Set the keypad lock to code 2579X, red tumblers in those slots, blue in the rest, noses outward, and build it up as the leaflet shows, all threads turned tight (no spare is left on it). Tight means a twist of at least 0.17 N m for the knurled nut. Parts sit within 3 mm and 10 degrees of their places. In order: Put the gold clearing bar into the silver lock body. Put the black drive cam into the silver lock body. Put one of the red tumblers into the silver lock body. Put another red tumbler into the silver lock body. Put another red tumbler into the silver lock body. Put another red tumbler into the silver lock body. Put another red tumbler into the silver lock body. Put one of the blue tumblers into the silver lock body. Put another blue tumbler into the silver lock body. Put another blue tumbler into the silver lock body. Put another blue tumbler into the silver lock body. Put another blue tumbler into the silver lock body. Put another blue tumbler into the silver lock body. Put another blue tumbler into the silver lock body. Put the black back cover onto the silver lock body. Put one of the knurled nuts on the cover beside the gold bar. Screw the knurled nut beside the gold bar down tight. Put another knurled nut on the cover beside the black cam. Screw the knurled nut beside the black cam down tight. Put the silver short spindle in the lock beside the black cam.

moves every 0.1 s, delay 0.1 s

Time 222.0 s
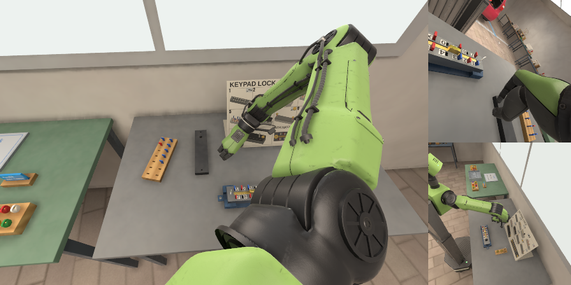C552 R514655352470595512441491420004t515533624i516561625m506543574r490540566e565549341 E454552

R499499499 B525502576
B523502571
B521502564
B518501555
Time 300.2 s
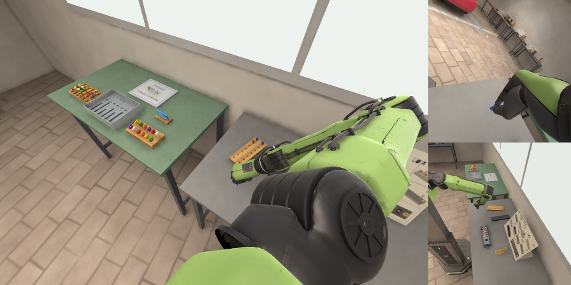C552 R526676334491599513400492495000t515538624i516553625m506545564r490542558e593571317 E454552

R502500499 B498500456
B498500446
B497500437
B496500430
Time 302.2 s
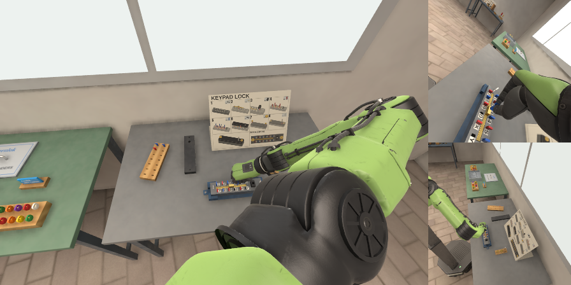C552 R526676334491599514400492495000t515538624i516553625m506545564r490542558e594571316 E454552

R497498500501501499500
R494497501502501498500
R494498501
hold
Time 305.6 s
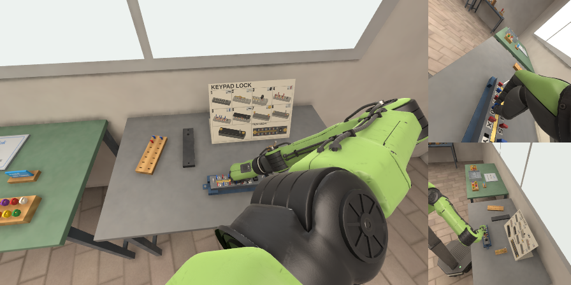C552 R524676334492598516400493497000t515538624i516553625m506545564r490542558e594572316 E454552

hold
hold
hold
Rt501504499i501495499
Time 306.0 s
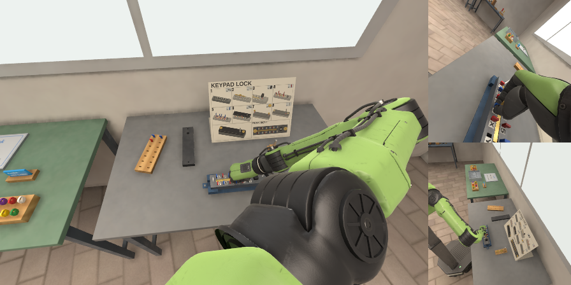C552 R524676334492598516400493497000t514538624i516553625m506545564r490542558e594572316 E454552

Rt500502500i500498500
Rt500499500i500501500
Rt500498500i500502499
Rt500496500i500503499
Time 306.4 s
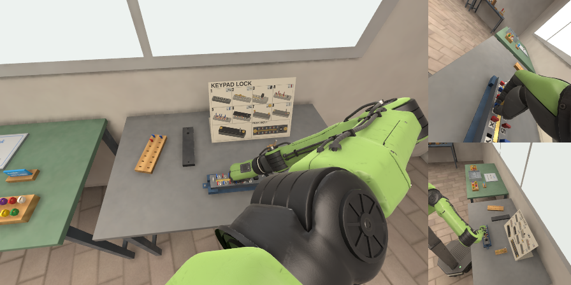C552 R524676334492598516400493497000t514538624i516555626m506545564r490542558e594572316 E454552

hold
hold
Rt500496500
Rt500496501
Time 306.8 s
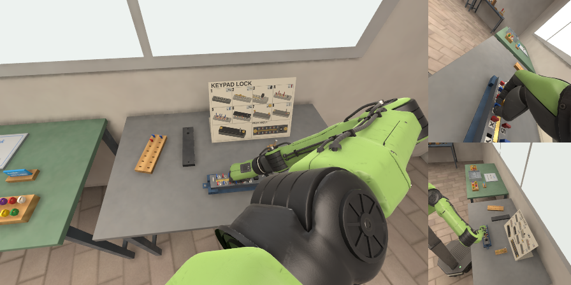C552 R524676334492598516400493497000t514537623i516557625m506545564r490542558e594572316 E454552

hold
Rt501496501
hold
hold
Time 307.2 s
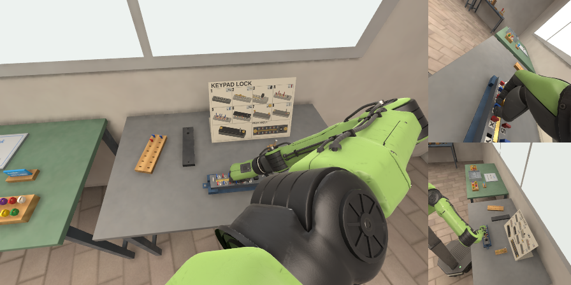C552 R524676334492598516400493497000t514535623i516557625m506545564r490542558e594572316 E454552

R501498500t501496501
R501491500e501491499
R500482500t500498501i499502500m500500501r500500501e500483499
R500476500t500502500m500501503r500499504e500478501
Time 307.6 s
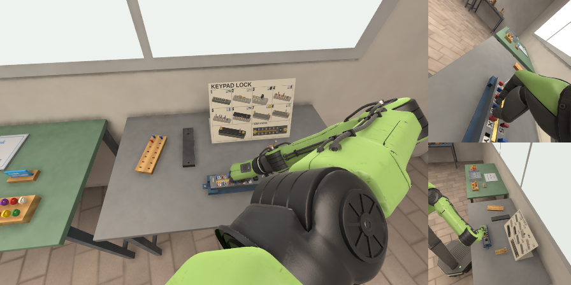C552 R524676334492598516400493497004t515532624i516557625m506545564r490542558e594573315 E454552

R500474499m500499507r500499505e499476501
R500477499t500502500i500502501r500499505e501478499
R500484500m500500502r500499504e501485498
R501493500m500500502e501494498
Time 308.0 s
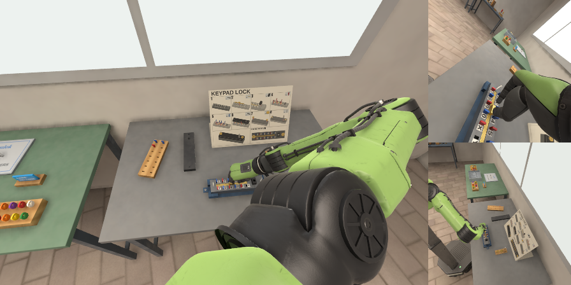C552 R524676334492598516400493497003t515534624i516560626m506544571r490541563e594573316 E454552

R500499500m500499503r500500502
hold
Rm500500502
hold
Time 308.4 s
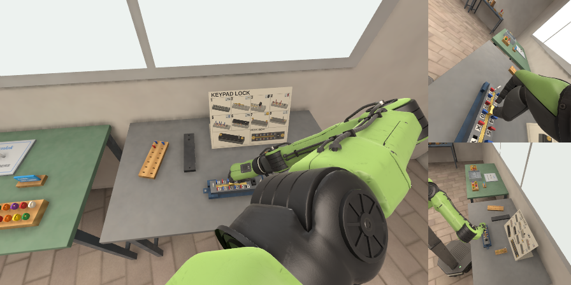C552 R524676334492598516400493497003t515534624i516560626m506543574r490540566e594572315 E454552

B500500501
B501500508
B501500520
B502500535
R498500501 B503500548
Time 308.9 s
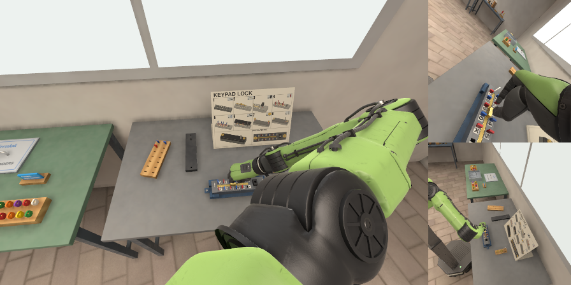C552 R524676334492598516400492497003t515534624i516560626m506544574r490540566e594572316 E454552

B503500559
B504500567
B504500573
R499499499 B505500576
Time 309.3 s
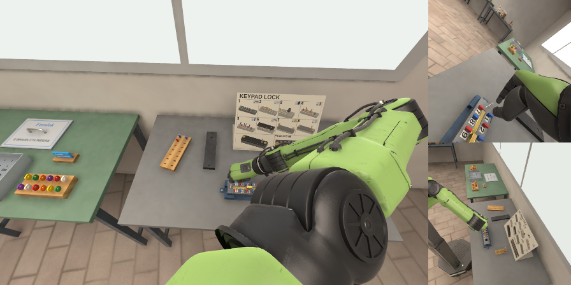C552 R524676334492598516400493497003t515534624i516560626m506544574r490540566e594572315 E454552

B504500577
B504500576
B504500572
B504500564
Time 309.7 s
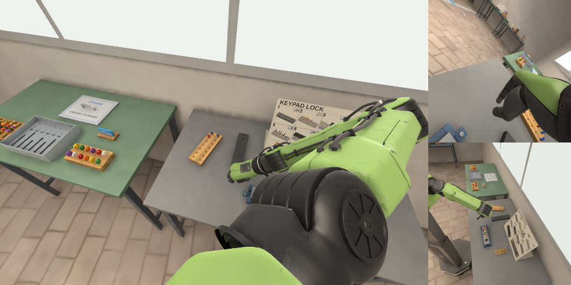C552 R524676334492598516400493497003t515534624i516560626m506544574r490540566e594572316 E454552

B504500554
B503500543
R501500500 B502500530
B501500516
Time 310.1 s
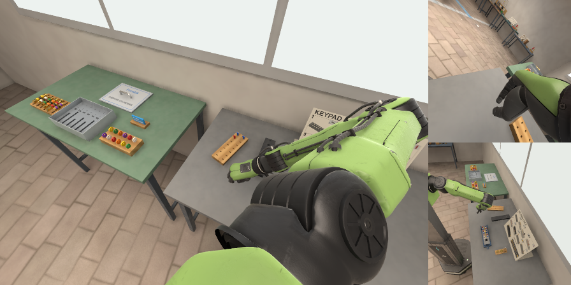C552 R524676334492598516400493497003t515534624i516560626m506544574r490540566e593572317 E454552

R502501499
hold
hold
hold
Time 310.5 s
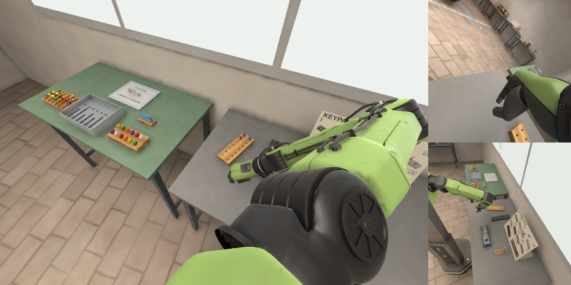C552 R525676334492598516400493497003t515534624i516560626m506544574r490540566e594572316 E454552

hold
R501501510502503499500t500499500
R503501521503508499500
R505502534505512499500
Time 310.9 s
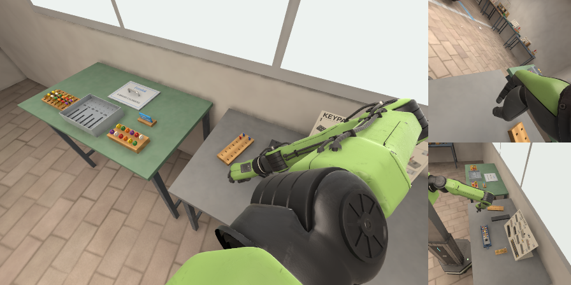C552 R525676336493598517400493498003t515534624i516560626m506544574r490540566e594573315 E454552

R507502542506516498500
R509501545507518498500
R510499544507518499500
R511498542506518500500
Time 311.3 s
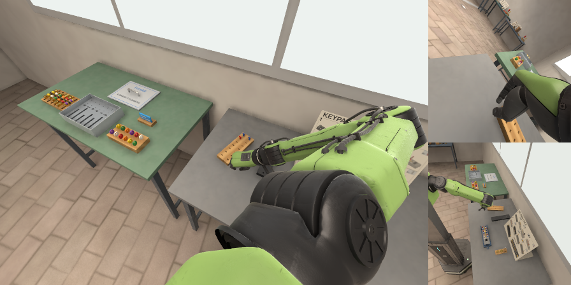C552 R527676350499597524401495516004t515533624i516560626m506544574r490540566e594576314 E454552

R511498541506518500500
R512498539506518500500
R513497537505518501500
R513497535505518501500
